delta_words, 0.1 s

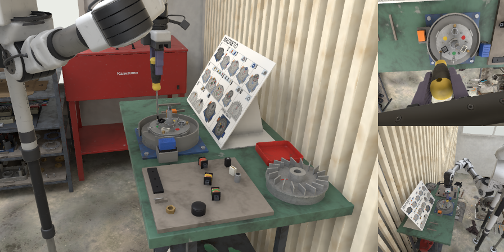R -92 308 1050, -2 100 -2, 42 -1 -91, 31. Base. Camera 519, 1 43 90, 100 -2 0

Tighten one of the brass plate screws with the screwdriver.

R right 1 down 2 cw 29 close 7 B500500500
